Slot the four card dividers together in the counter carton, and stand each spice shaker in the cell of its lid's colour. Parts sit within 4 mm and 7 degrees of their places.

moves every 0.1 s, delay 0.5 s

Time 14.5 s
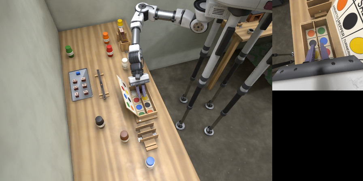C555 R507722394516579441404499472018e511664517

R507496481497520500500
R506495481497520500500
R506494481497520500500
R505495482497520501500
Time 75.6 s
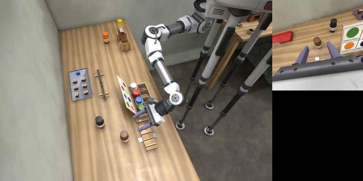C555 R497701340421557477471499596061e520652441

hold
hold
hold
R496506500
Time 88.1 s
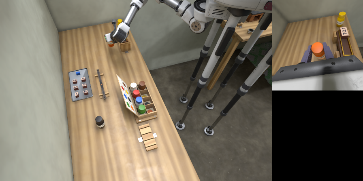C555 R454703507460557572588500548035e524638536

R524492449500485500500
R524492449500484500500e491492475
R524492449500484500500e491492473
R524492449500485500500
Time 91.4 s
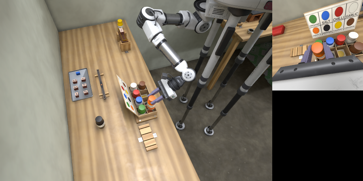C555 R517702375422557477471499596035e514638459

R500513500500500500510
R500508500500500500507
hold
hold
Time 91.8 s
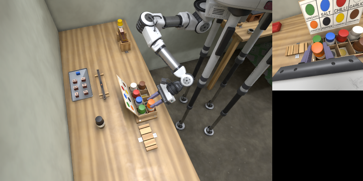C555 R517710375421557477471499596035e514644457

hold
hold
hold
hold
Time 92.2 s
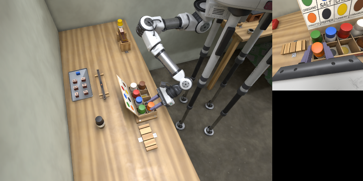C555 R517718375421557477471499596035e513647455

R502492501
R504483502
R504476502e502483504
R502473501501499500519
R494466498501495499500
R486460496501490498500
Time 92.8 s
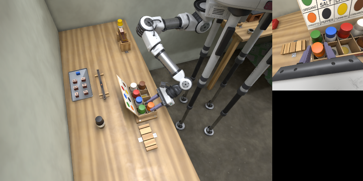C555 R517718375421557477471499596042e513647455

R478457494501486497500e493483544
R473458493501483496500e491494550
R468463492501482496500e493497548
R465469491501482497500
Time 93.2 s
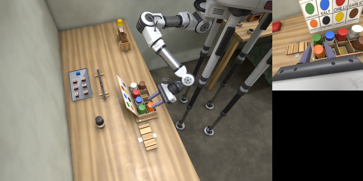C555 R518709376421557477470498595042e514641457

R464477491502482497500
R462484491502482497500
R460490491502481497500
R458495491503481497500
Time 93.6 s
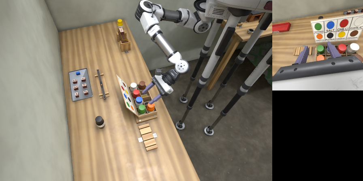C555 R510692373430561464453498588061e511635473

R456501491503482497500
R455506492503482498500
R453512492503482498500
R452515491503482499500
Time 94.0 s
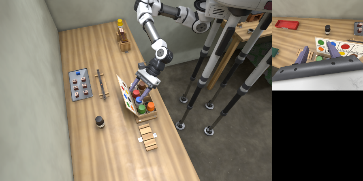C555 R495682370444566450433499574061e510634488

R454521491503483499500
R458527491504484500500
R467532491503488500500
R477535492502492500500
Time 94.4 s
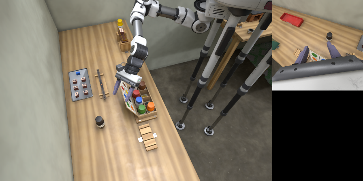C555 R477682366462571441416500554061e509640492

R485536492501495500500
R489534493501497501500
R494528494
R497520496
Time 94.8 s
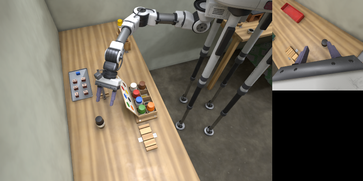C555 R458691363479575438405500532061e506653483

R499510498500500500500
hold
R500500500
hold
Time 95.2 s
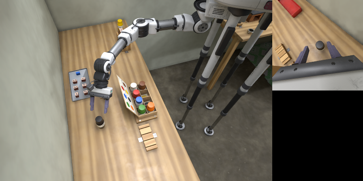C555 R451705360486577438403500523061e507663474

hold
hold
R500499503
R500499505499500500500
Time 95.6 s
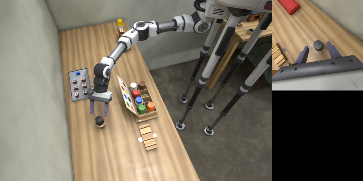C555 R450711359485577438403500522061e507666472

hold
hold
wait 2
R499508496
R499516492
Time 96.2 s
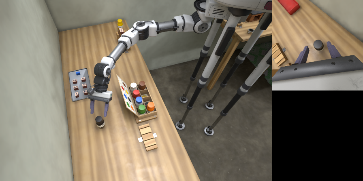C555 R450711360485577437403500523061e507666473

R499519490
R498516491500501500460
R498513492500501500460
R499512493500500500460
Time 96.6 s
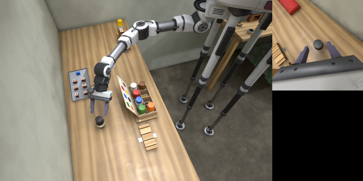C555 R450711360485576437403500522061e507666474

R499508496
hold
R499499500500500500460
R500499500500500500462
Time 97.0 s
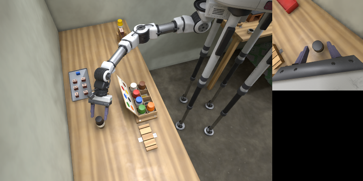C555 R450717357485576437403500522061e508670469

hold
hold
hold
hold
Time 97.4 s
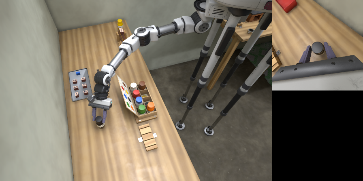C555 R449721354485576437403500523038e509671466

hold
R500490500
R500478500
R500463500
R500454501
R501446501
R504443502501501500500
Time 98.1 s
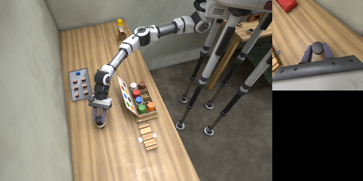C555 R449720354485576437403500523035e509671466

R509442504501503500500
R515443507500505500500
R524449511500509499500
R532456515500512499500
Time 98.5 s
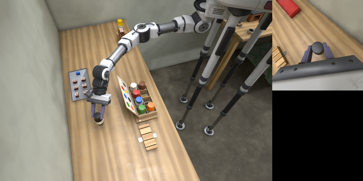C555 R449707354485576437403500523035e508664467

R540467520500515500500
R546478523501517500500
R550487525501519499500e508470530
R549492525501520499500e504488522
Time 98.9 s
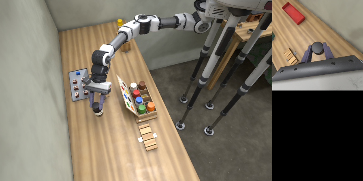C555 R452683356482577438404500527035e508651470

R547497524500520499500e501498515
R545503524500520499500e499504507
R543510523500521499500e500501501
R541517522500521499500e498505494
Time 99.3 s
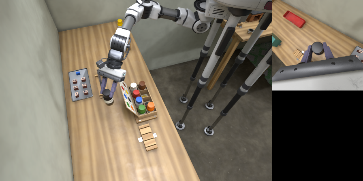C555 R468668364470576443412500547035e510635484

R538526520501520500500e496510488
R536535519501520500500e496511483
R532543517501519499500
R527547515500517499500
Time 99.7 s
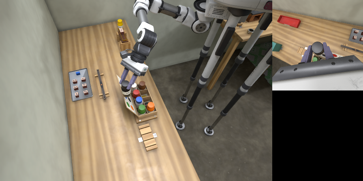C555 R488667374455576454428500570035e511632491

R520546511500513499500
R513542507500509499500
R507533503501505499500
R503524501
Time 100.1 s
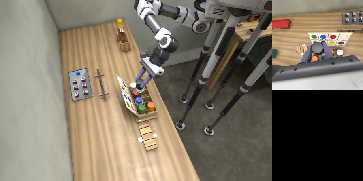C555 R504676382444576469451500587035e510634488

R501512500500501500500
hold
hold
R500500500
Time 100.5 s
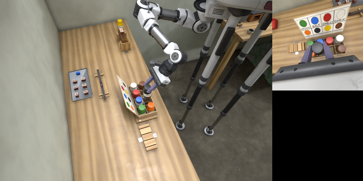C555 R513695387439576480469500595035e509640480

R500501501
R500507501501499500500
R501515501
R501521501501500501500
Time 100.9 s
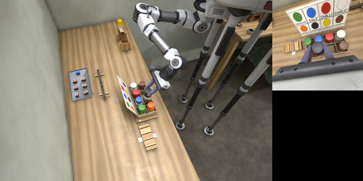C555 R513701388438577481471500596035e509643478

R501524501
R500525500
R500525500
R500520500
R501514500500500500510
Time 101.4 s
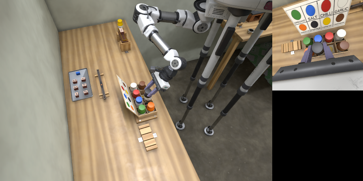C555 R513703388439577482471499596035e508644478

R501508500500500499507
R500504500
hold
hold
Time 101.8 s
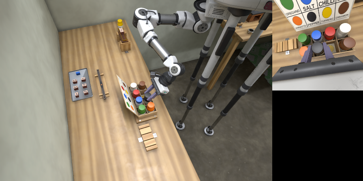C555 R514715388438576482471498596035e508649476

hold
hold
hold
R502491500
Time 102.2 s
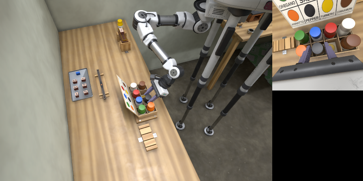C555 R514719388438577482471499596045e507652476

R504482502
R503475506500500501500
R498475511500500501519
R487480524500502501500
R477486538499503502500
R472491547499503502500e503489556
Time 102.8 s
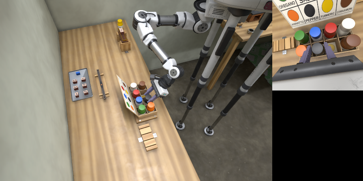C555 R514718388438577482471499596042e507651476

R471494549499503502500e507489558
R470497549500504502500
R470498550500504502500
R471498551500504503500
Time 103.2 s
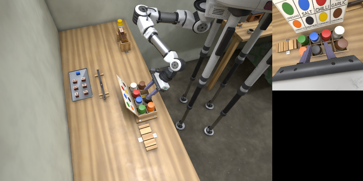C555 R513708393437576483472498596042e508646482

R473497552499504503500
R475498552499504502500
R476498553499504502500e531496552
R477497553500504503500e534494550
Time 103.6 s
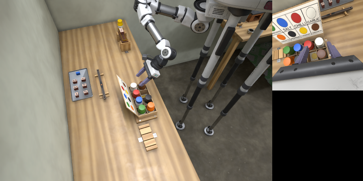C555 R501705413434574485476499597061e510642506

R479497554500504503500e538494548
R480498555500504502500
R482498556500504502500
R483497556500504503500e545499538
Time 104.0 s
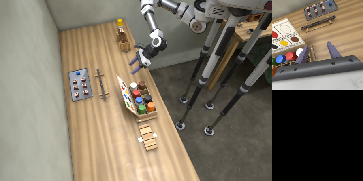C555 R489704435431572488482499598061e519641530

R485497556499504503500e547498534
R487498556500504503500e547498530
R489498557500504502500e547500526
R490498557500504502500e547500522
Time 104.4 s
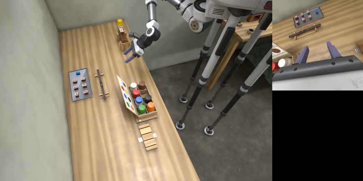C555 R480703458428569491487499599061e534639550

R491497558500504503500e547499518
R493497558500504503500e545499514
R495497558500504503500e544498511
R497497558500504502500e541498508
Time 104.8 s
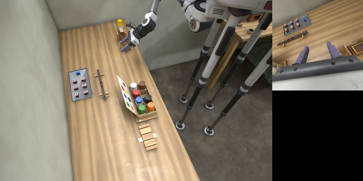C555 R474702482426567495493499600061e554639564

R499498558500504502500e540497506
R500498558500504503500e537495503
R501498558500504503500
R503498558500504502500
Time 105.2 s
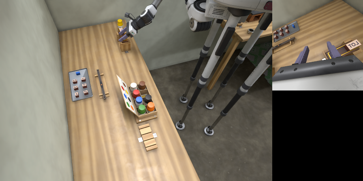C555 R471701506423564499498499600061e573639572

R503500558500503502500e528495499
R502503556500503502500e522497499
R501507553500504502500e515501500
R498513545500503502500e506509502
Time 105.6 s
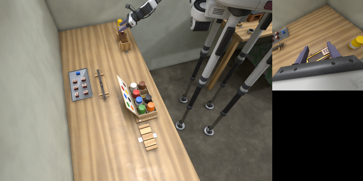C555 R470701530421561503504499600061e590637575

R496519536500502502500e500515504
R494520522e496519505
R494517511e496519505
R497511503500501500500e497513503
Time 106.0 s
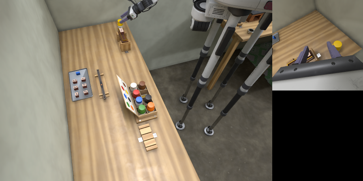C555 R472701555420559507508500600061e601636574

R499504501
hold
hold
R499504503
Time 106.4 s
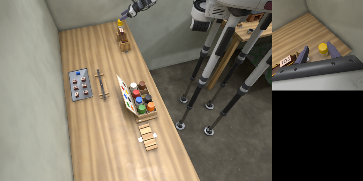C555 R470707570419557509511500599061e602640576

R498509506
R497512507
R496512505
R495511503
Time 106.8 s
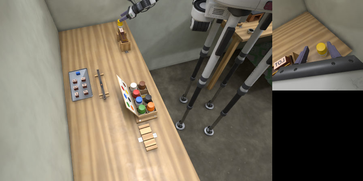C555 R470710571419557510512500599061e601644576

R494510502500501500460
R494510502500501500460
R494509501500500500460
hold
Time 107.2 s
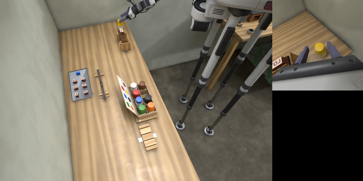C555 R469713573419557510512500599061e600646577

R499502500500500500460
R500500501500500500463
hold
R500500500
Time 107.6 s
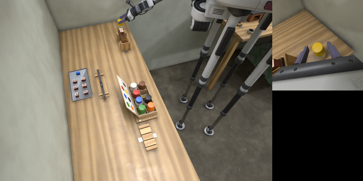C555 R467718574419557511513500599061e598651578

hold
hold
hold
R500491500
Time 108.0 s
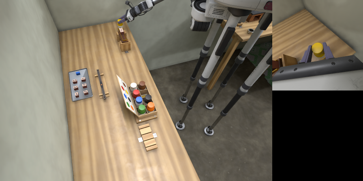C555 R466719574419557510512500599035e597652578

R500480500e500477497
R500466498e499460493
R500457494
R499452486500499500500e501456488
R499451479e506471491
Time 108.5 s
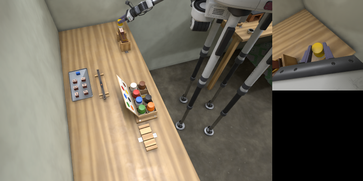C555 R466719574419557510512500599035e597652578

R498456468501498500500e506492497
R497464459501497500500e504513504
R496476451500496500500e496521507
R496486447500496500500e487514505
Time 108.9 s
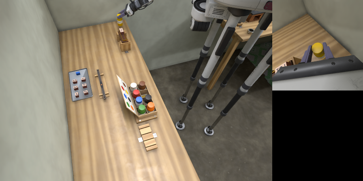C555 R465704572419557510512500599035e597639575

R497494444500496500500e480507502
R497498443500496500500e475504500
R499500442499496500500e473504499
R500500442500496500500e471502498
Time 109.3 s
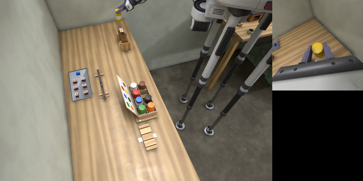C555 R464687558419557508509499600035e599633574

R502499443500496500500e469502496
R504499443500496500500e467500494
R506500443500496500500e466500493
R507500443500496500500e463499490
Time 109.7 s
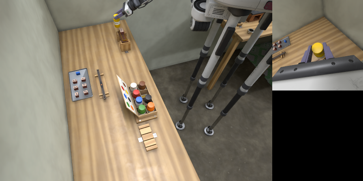C555 R463685534418558503504500600035e592638575

R509500444500496500500e462497487
R511499444500496500500e461496485
R513499444500496500500e460496482
R514500445499496500500e460496479
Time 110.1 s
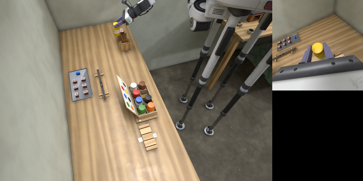C555 R464684510418557499498500600035e579638574

R516500445500496500500
R517500446500496499500
R519500446500496499500
R521499447500496500500e461493464
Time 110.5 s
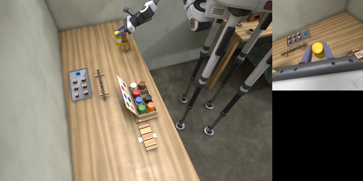C555 R468684487418557494493500600035e563637569

R523499448500496500500e463491460
R524499449500496500500e464493456
R526500449500496500500e464498454
R527500450500496500500e463512452
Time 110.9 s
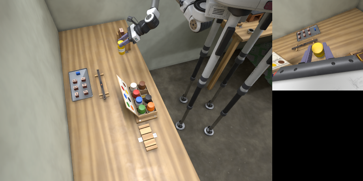C555 R474684464419558490487500599035e546636558

R528500451500496500500e466514450
R529500451500496500500
R530502452500496500500
R530507453500496499500
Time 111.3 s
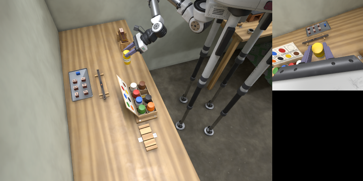C555 R483684444419557486482500598035e530633542

R527514459500497499500
R523520465500497500500e492500450
R517526473e495502459
R512529481499498500500e496509470
